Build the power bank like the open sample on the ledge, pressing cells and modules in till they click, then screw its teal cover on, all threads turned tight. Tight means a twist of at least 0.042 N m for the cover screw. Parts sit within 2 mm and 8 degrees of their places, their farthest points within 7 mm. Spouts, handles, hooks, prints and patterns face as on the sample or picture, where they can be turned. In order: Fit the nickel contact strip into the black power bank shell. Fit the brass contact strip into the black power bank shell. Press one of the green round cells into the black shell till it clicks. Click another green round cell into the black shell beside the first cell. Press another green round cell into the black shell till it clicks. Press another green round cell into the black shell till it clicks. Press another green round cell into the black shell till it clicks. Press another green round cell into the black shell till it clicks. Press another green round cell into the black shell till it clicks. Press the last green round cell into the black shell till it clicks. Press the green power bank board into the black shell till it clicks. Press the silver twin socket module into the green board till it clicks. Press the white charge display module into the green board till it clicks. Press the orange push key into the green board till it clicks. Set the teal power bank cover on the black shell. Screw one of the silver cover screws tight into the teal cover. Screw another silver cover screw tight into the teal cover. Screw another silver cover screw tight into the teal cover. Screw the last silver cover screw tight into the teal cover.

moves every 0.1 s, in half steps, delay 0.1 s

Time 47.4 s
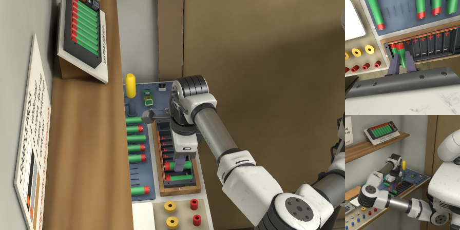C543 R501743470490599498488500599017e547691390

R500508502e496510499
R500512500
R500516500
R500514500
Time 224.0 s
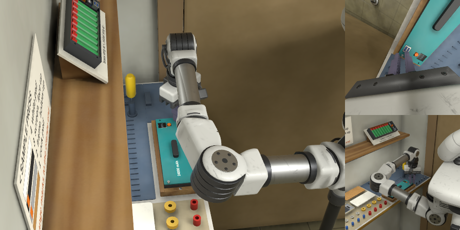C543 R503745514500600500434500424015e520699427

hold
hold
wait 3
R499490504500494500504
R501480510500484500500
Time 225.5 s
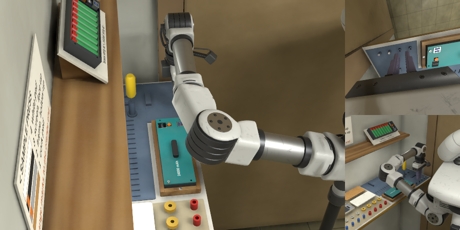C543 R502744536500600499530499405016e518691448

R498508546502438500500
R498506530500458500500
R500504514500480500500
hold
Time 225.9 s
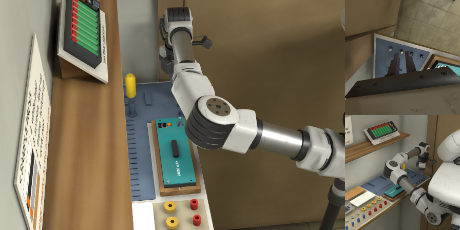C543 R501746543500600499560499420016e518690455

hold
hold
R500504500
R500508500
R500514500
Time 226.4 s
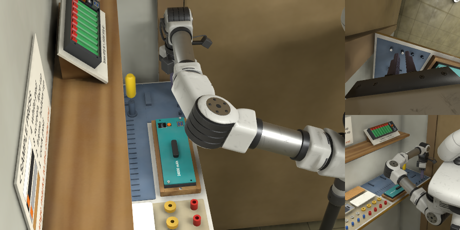C543 R501746543500600499560500420016e518691455

R500516500
R500514500
R500510500
hold
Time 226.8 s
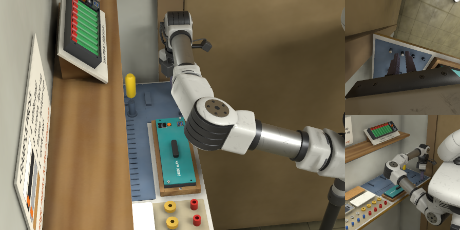C543 R501749543500600500560500420016e517692455

hold
R500500500500500500490
hold
hold
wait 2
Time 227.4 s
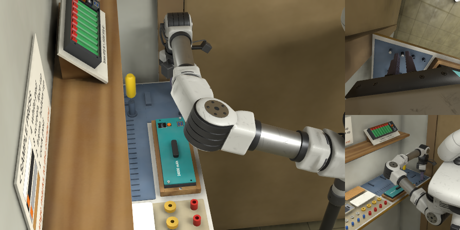C543 R501749543500600499560500420009e517692455

hold
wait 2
R500492500
R500484500
R500480500
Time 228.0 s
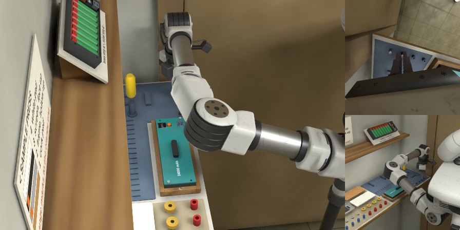C543 R501748543500600500560500420006e517691455

R500482498500498500500
R501488494500490500500
R502492486500478500500
R506492471500458500500
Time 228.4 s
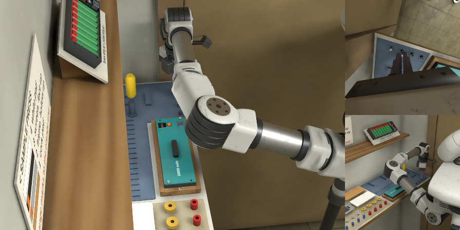C543 R502745542500600500563500423006e518690453

R510490457500438500500e506492456
R511486447500422500500e505500446
R511486443500416500500
R512486441500412500500e509496443
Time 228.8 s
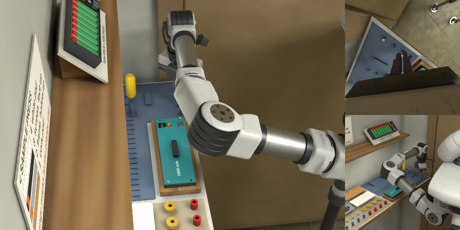C543 R503743533500600500591500460006e520688443

R512486441500412498500e509502443
R510490441500412498500e515494444
R510490441498412500500e513504443
R510492441498412500500e515504444
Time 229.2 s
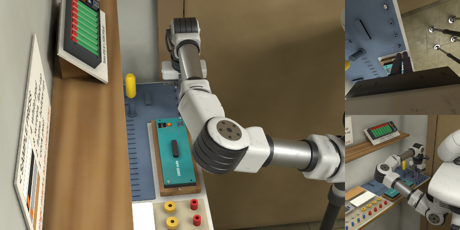C543 R506740521500600500598500522006e522687431

R508496441500412498500
R506498438500412500500e524498443
R504498438500412500500e521508444
R502502440500412500500e527496445
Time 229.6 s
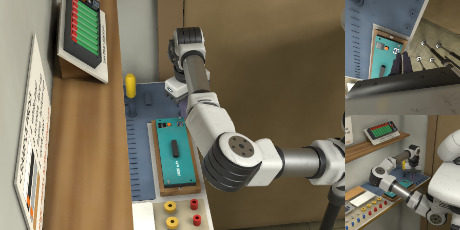C543 R508739508500600500566500575006e527688419

R502500440500412500500e533486448
R502500440498410500500e529502449
R502500440500410498500e531506450
R502500440500412498500e539490451
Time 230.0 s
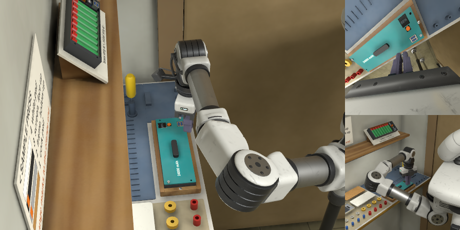C543 R508739495500600500508500600006e534687408

R502498438500412500500e538496453
R502498438498412500500e534508452
R500500439500412500500e538502457
R500500439500412500500e546486460
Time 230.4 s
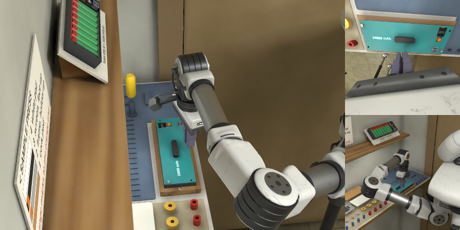C543 R508739483500600500447500585006e542687397

R502500440498412500500e540504459
R502502440498414500500e537510460
R502506442500416500500
R501508448500424500500
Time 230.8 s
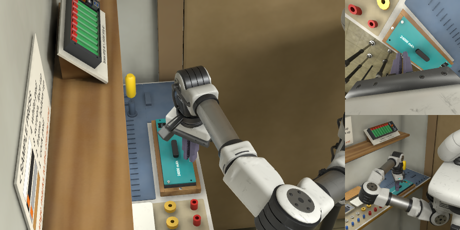C543 R509740470500600499407500537006e551687389

R502510456500436500500
R502510468500454500500
R501506480500472500500
R499502492500488500500
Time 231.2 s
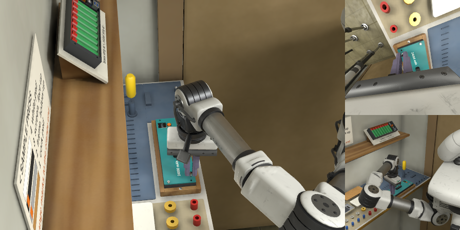C543 R509741462500600500400500496006e558684386

hold
hold
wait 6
R502502500
R502506498
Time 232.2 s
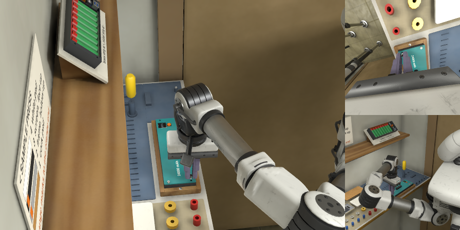C543 R509742461500600500400500494006e558684386

R500508498
R500508500
R500510500
R500510500
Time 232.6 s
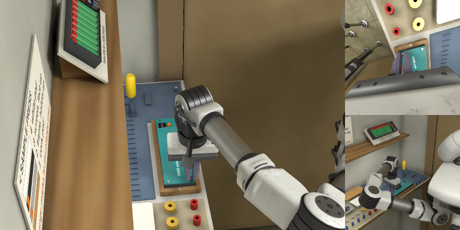C543 R509743461500600500400500494006e558684385

R500508500
R500506500
hold
hold
R500504500500536500500
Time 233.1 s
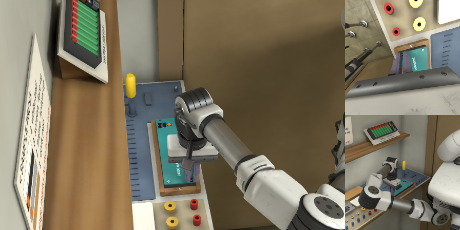C543 R509744461500600500400500494006e558685385

R500502500500576500500e485538494
R500504500500604500500
R500504500500616500500
R500502500500622500500
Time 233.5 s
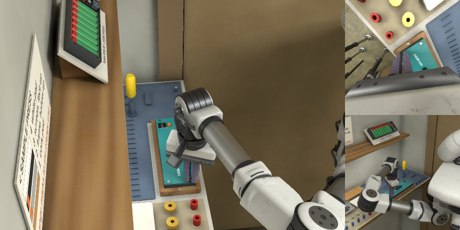C543 R509744461500600500412500547006e555693384

R500502500500624498500e480550499
R500504500500624500500
R500504500500624500500e496514499
R500502500500626500500
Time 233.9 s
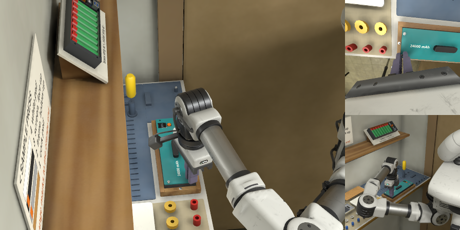C543 R509745461500600500479500598006e552700383

R500502500500626500500e502494500
R500502500500624500500
R500502500500624500500e502494500
R500502500500624500500e502496500
